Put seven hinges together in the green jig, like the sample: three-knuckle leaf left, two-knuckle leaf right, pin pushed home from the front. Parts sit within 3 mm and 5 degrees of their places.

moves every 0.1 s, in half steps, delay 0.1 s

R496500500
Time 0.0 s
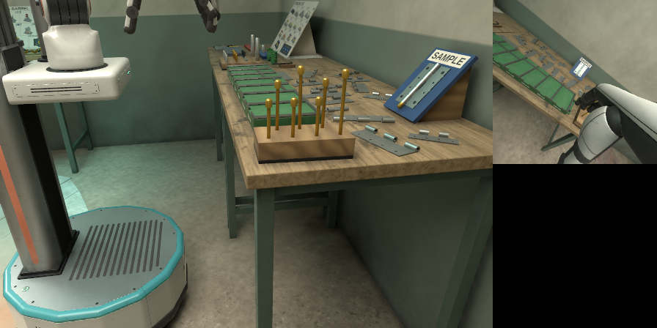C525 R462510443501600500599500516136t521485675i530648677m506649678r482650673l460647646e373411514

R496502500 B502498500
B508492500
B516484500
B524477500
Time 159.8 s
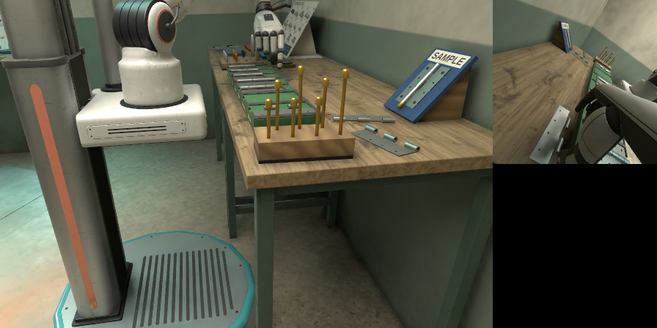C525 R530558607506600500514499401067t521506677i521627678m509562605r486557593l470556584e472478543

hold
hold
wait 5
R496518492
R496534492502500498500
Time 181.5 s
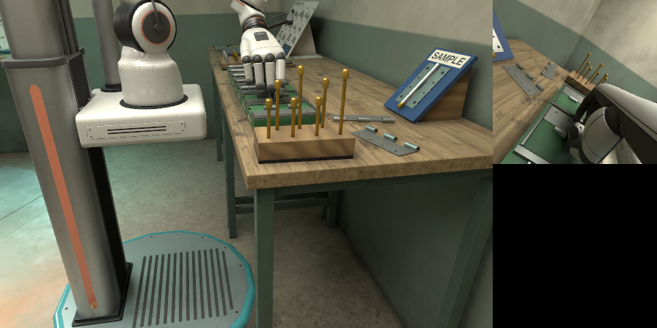C525 R519562481509599488515487402001t524550654i526582656m509562605r486557594l469556585e448425475

R498482498t499484500i498516500
R498470498t499488500
R498462496
R498458496
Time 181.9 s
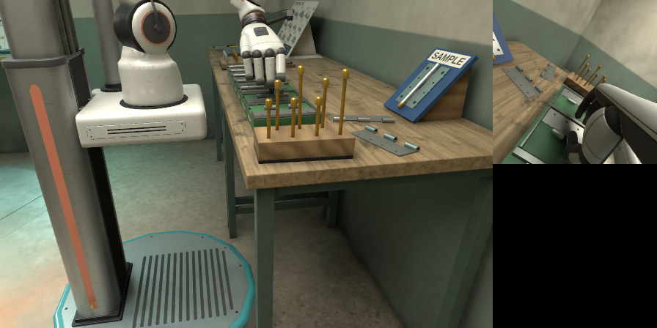C525 R519558481509599488515487402021t524537655i524597657m509562605r486557594l469556585e445425473

R500460496
R500466498
R498474498
R498482498
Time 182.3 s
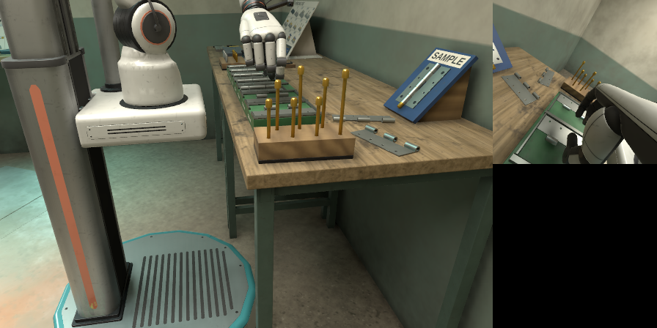C525 R519549481509599489515487402024t523535655i524599657m509562605r486557594l469556585e439425468

R498490498
R498496496
hold
hold
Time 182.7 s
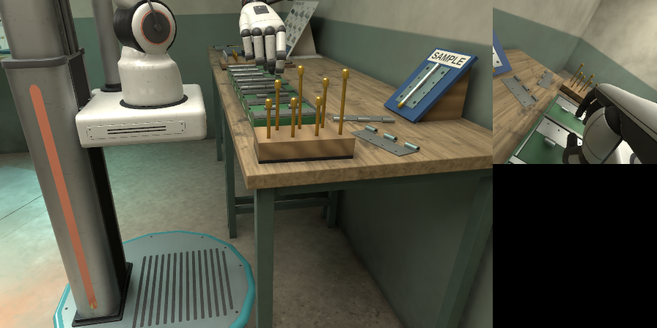C525 R519546481509599488515487402024t523535655i524599657m509562605r486557594l469556585e437425466

hold
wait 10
R516494493500502500500t500497500i500502500
R535490490502506500500t499495505i499505504
R555498485504510502500
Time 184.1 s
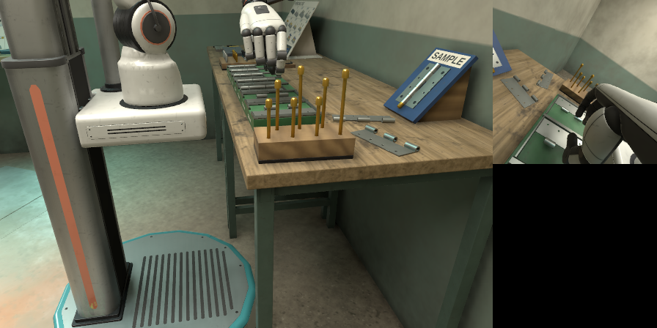C525 R520546480509599488514487402025t523534655i524599657m509562605r486557594l469556585e438425467

R571506482504514502500
R583516479504516502500
R591520477504516502500
R593524477504516500500
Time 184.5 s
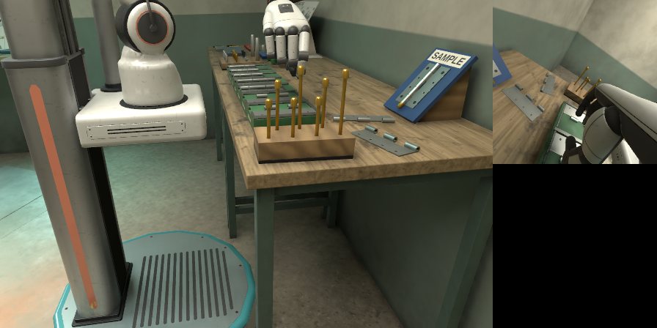C525 R535546478506599491505491401032t522530660i523604661m509562605r486557594l469556585e449425474

R595526477504516500500
R591528477504514500500
R587530479504514500500
R575534482504512500500
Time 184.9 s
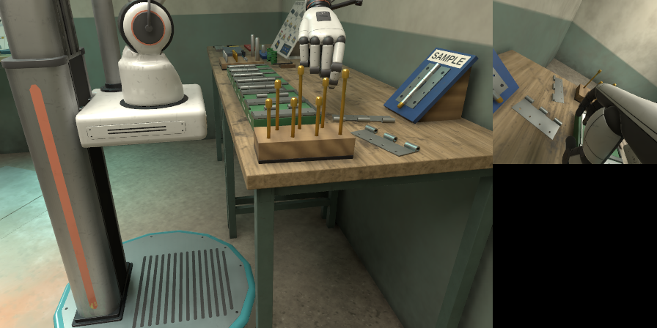C525 R555552473502600494493494400032t522530660i523604661m509562605r486557594l469556585e470431479

R563536484504510498500
R541532488502508498500
R524528493502504498500
R510518497
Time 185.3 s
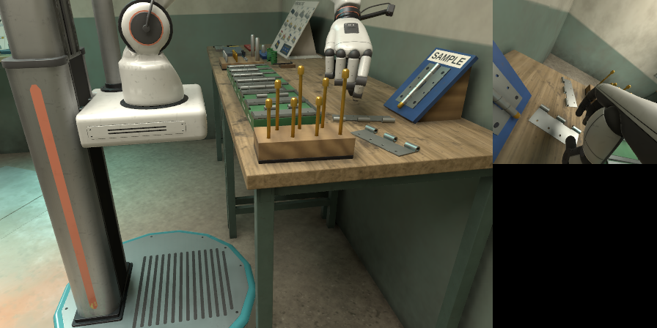C525 R570560470500600496484496401032t522530660i523604661m509562605r486557594l469556585e486439481

hold
R498500498500500498500
hold
hold
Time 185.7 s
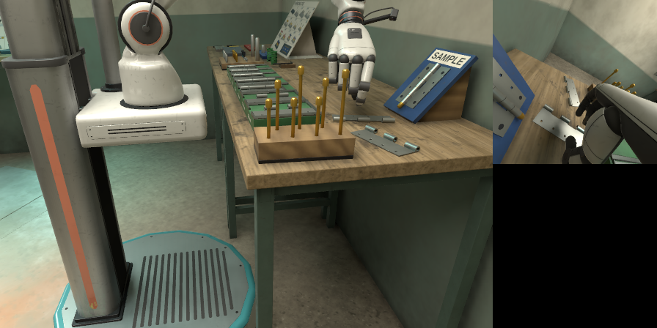C525 R571561470501600496484496401032t522530660i523604661m509562605r486557594l469556585e486439481

hold
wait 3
R511510487
R523522481502498500500
R519538481
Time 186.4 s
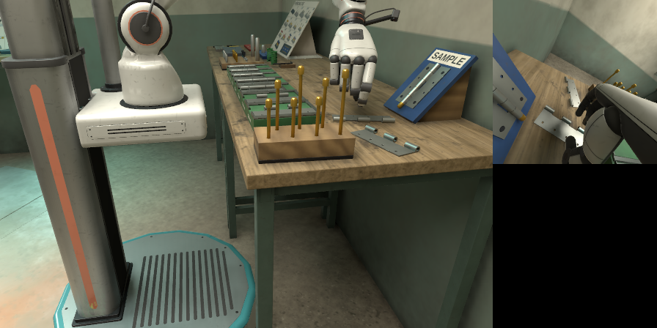C525 R573562468502600496484496401032t522530660i523604661m509562605r486557594l469556585e487440481

R509546489
R502542496500500498500
R498532498
R496518496
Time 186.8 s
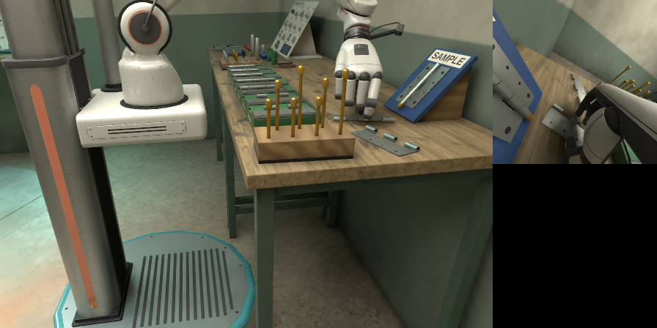C525 R575571467501600497485497401032t522530660i523604661m509562605r486557594l469556585e493444481

Rt500499500
hold
Rt501499501
hold
R496508498
R496510498t502503497i501497496
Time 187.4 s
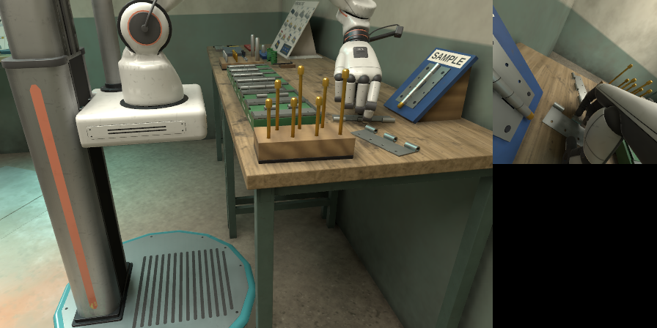C525 R575572467502600497485498401032t522530658i523604661m509562605r486557594l469556585e493444481

Rt502505497i501495496
R498508496
Rt500502501i500497500r500501499l501500499
Rt500510499i501490498m500500496r500501496l501500496
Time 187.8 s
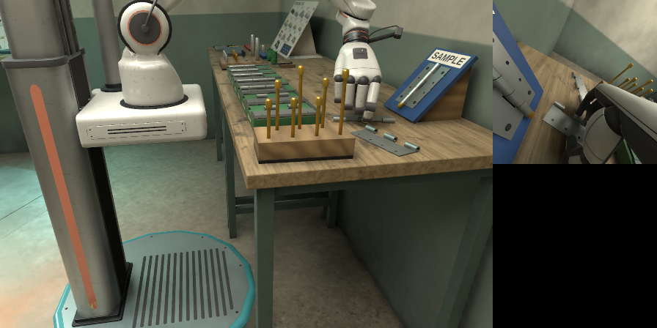C525 R575572467502600497485498401029t523531656i523602657m509562605r486557594l469556585e494444481

Rt502517497i503483495m500499495r500500496
Rt502520495i503482494r500500496l501501496
R496502496t502520494i503483493m500500495r500500496l501501496
R496498496m500500495r500501496
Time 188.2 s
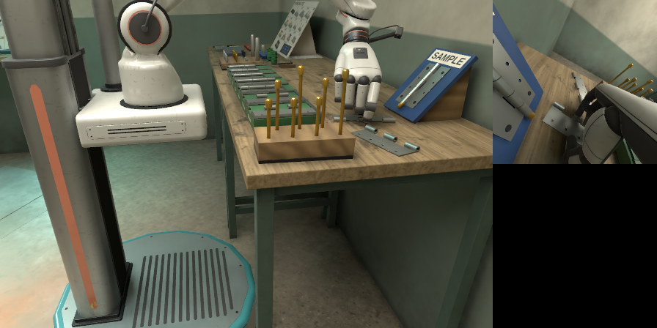C525 R575572467502600497485498401028t522531657i523600657m509561600r486557588l470557580e494444481

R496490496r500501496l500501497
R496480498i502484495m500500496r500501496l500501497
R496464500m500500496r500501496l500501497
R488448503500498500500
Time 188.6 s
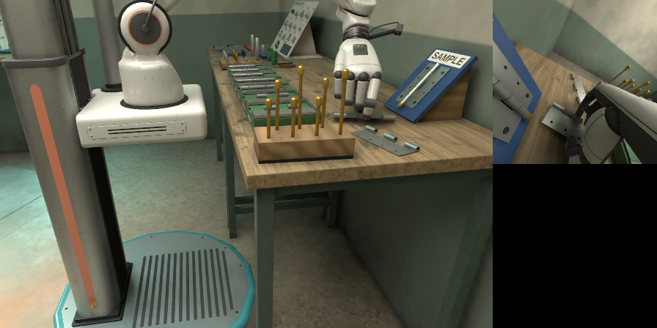C525 R575569467502600497485497401028t522531657i523599657m509562595r486558584l470558576e492443481

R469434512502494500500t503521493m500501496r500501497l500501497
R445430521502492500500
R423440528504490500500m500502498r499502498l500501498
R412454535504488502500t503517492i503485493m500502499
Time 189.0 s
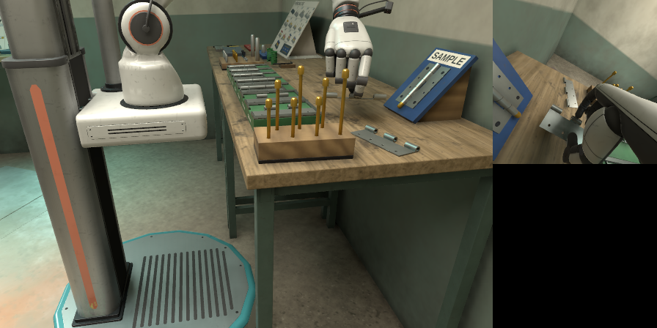C525 R566555471503600498489498401009t524545653i525588654m509563590r486559581l469559573e481436480

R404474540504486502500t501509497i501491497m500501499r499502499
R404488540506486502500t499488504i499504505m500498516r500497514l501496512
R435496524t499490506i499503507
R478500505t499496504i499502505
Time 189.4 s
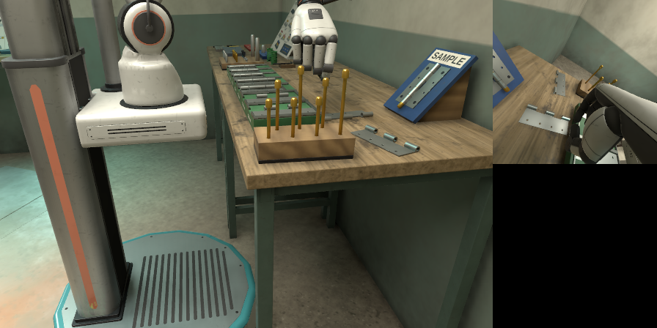C525 R547550480504600502499502400002t524548652i526583654m509561598r486557587l469556579e461428477

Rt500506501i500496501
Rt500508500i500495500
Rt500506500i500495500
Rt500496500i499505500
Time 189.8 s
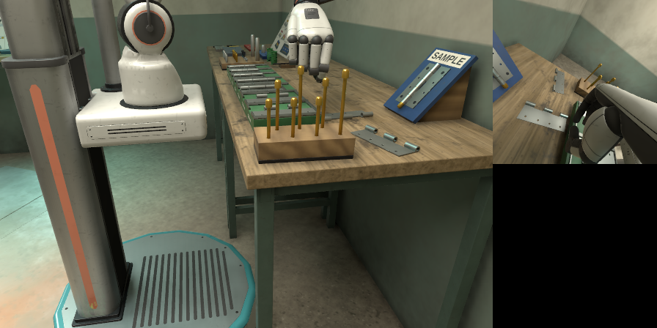C525 R546550480502600502499502400000t524551654i526581657m509561605r486557594l470555584e459427476

R498498498t500489500i499512499
R498496498t499484501i498516499
R498494498t498483503i497517503
R498492496t498487504i497512504
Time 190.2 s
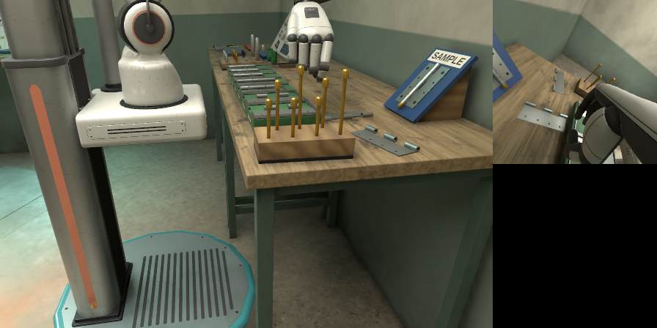C525 R546549480502600502499502400021t523537656i524597657m509562606r486557594l470555584e459427476

R498490496i499507504
R498490496
R498492498
R498494498
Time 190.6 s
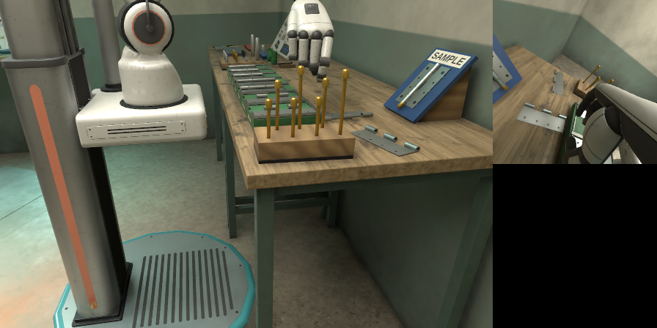C525 R546547480502600502499502400032t522529659i523604661m509562606r486557594l470555584e457427476

hold
hold
R498500496
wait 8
R510500493498492498500
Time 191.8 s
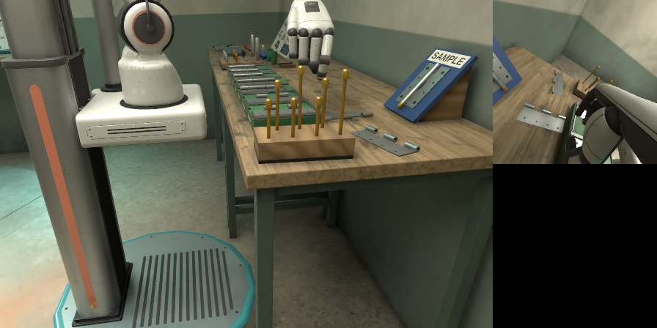C525 R546546480502600502499502400032t522529659i523604661m509562606r486557594l470555584e457427475

R523502489496486498500
R535520482496480500500
R543542478496474500500
R539554480496476498500
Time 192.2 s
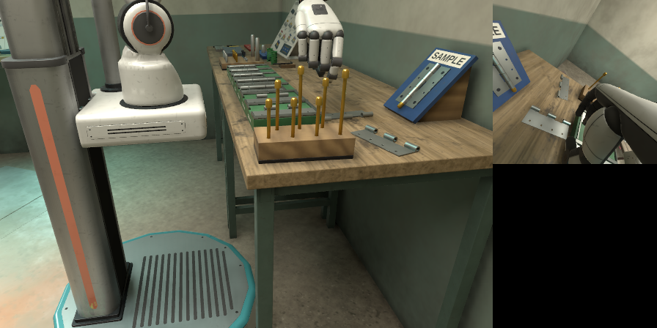C525 R552549477502600500511500401032t522529659i523604661m509562606r486557594l470555584e459427476

R529554484496480498500
R517546489496488498500
R510536493498494496500
R502520496
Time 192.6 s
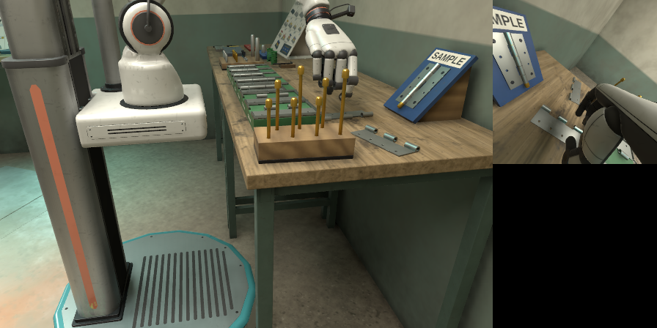C525 R558559474502600497523497403032t522529659i523604661m509562606r486557594l470555584e467430478

hold
hold
hold
hold
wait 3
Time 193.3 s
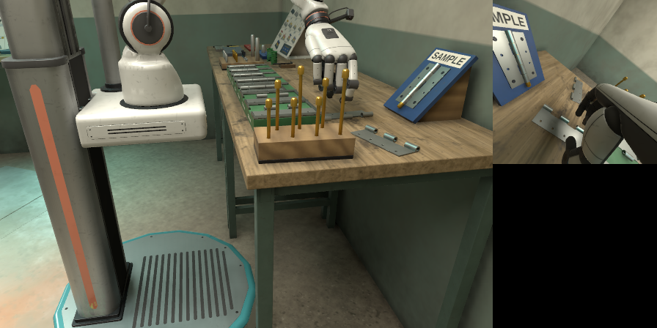C525 R558561474503600497524496403032t522529659i523604661m509562606r486557594l470555584e468430479

hold
R510506495
R522514495
R524526495
R518534495500498500500
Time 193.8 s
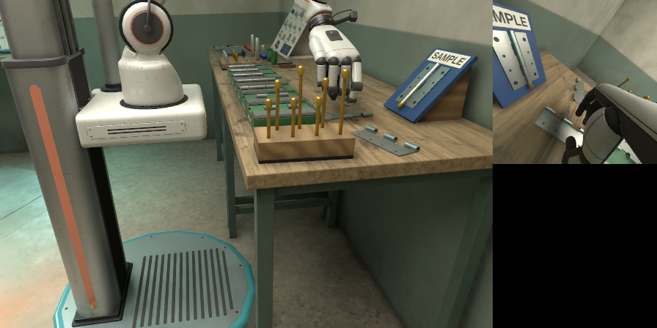C525 R562563474503600497524497403032t522529659i523604661m509562606r486557594l470555584e471431479

R510536495
R502532498
R498528498
R498522496
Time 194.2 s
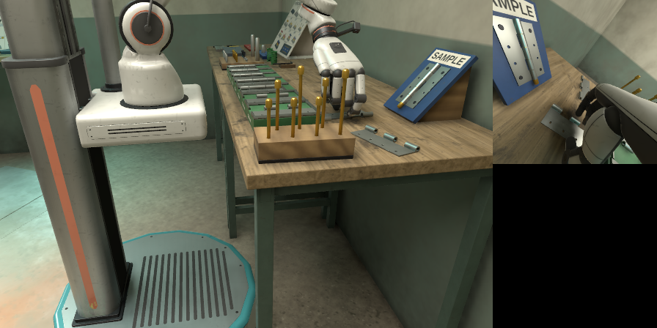C525 R564570474503600497525496403032t522529659i523604661m509562606r486557594l470555584e477434481

R498514496
Rt499501501
Rt499501501
Rt500501501
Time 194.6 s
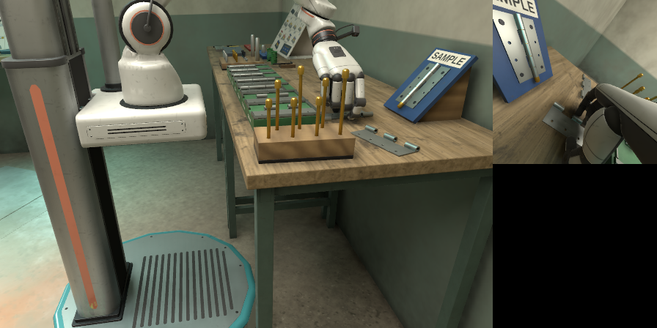C525 R564572474503600497525497403032t521530658i523604661m509562606r486557594l470555584e479435481

Rt501500502
R498508496
R498510496t502503497i500497495
Rt503505496i501495495
Ri500500499
R498506496t500502501i500497500r500500499
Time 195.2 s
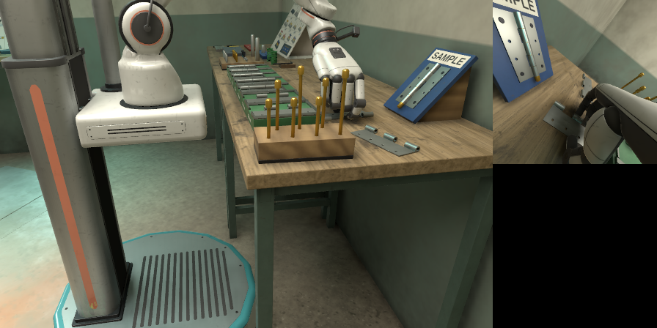C525 R564573474503600498525497403029t522532655i523603657m509562606r486557594l470555584e479435481

Rt500508500i501489498m500500496r500501496l501501497
Rt501516498i503482495m500499495r500500496l501501496
Rt501518496i503481493r500500496
R496502496t502519495m500500495r500500496l501501496
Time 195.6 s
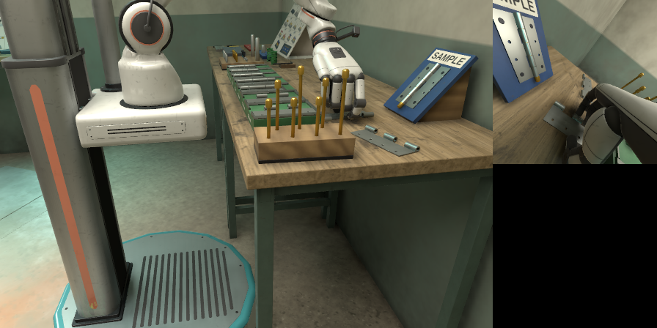C525 R564572474503600498525497403028t522532656i523601658m509561601r486557590l470556581e479435481

R496498496m500500495r500500496
R496492496500500500500r500501496l501501497
R498482498t502520493m500500496r500501496l500501497
R502464500m500500496r500501496l500501497
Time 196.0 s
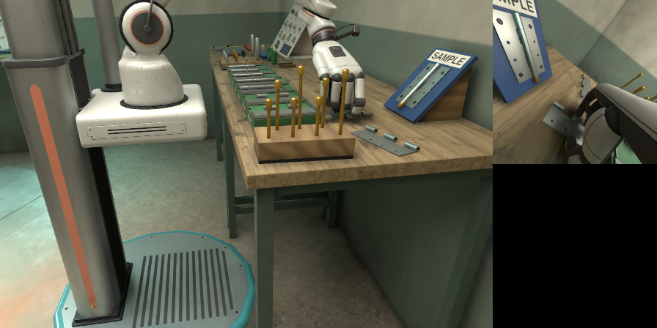C525 R564571474503600498524497403028t522531658i523600657m509561596r486558586l470557577e478435481

R506450508
R520444527502504500500m500501496r500501497l500501497
R525448547506506502500
R491458557508506504500m500502498r499502498
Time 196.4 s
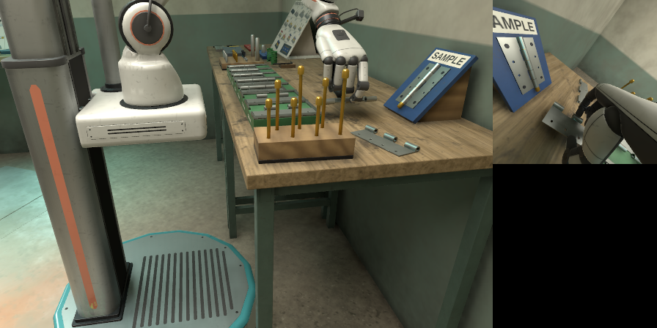C525 R567561478503600499523498403028t522531658i523600657m509562591r486559582l469559574e474433480

R443468551508508504500
R410474539508506502500
R397478526508506500500i503484495m500501499r500502499
R393484516
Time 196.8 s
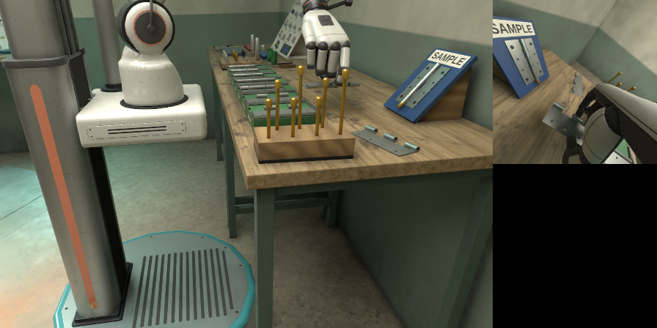C525 R554554489502600504518503402029t522531658i523600657m509563590r485560580l469559573e466430480

R395488512504504504500
R394490508504504504500
R394494504
R406504503504502504500
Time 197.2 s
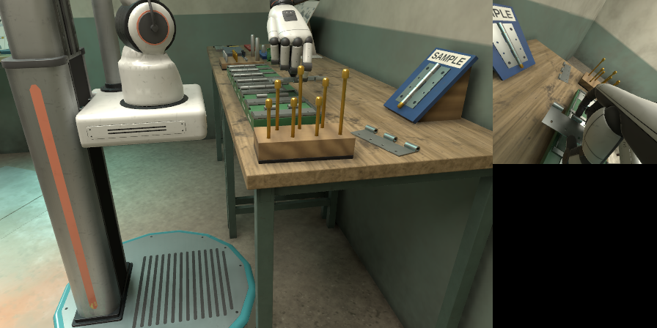C525 R532551492503600506515506401029t522531658i524600657m509564589r486561580l469559572e449425474

R424514502
R448524499
R472526498
R490518499
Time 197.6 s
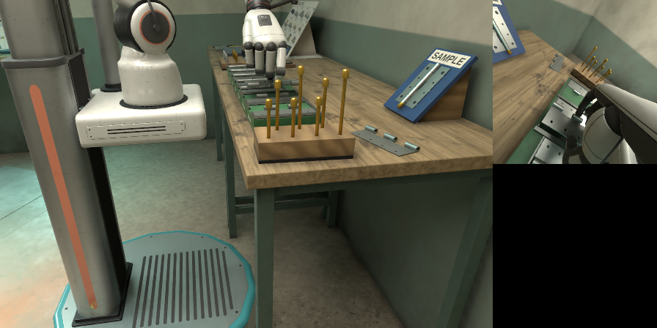C525 R518555493502600508514507401029t522531658i524600657m509564589r486561580l469559572e440425469

hold
R496500496
hold
Rt503521492i502485496
